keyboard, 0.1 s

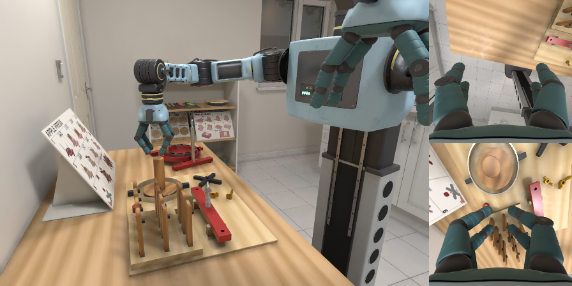R -174 237 747, 1 100 1, 100 -1 -3, 24, tips 19 -20 131, 19 20 131, -19 21 131, -19 -20 131. L 195 45 325, 0 100 0, -51 0 86, 112, tips 19 66 131, 19 -66 131, -19 -66 131, -19 66 131. Base. Camera 1212, 0 28 96, 100 0 0

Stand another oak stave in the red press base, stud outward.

R> d1 f9 s15 q4 x1
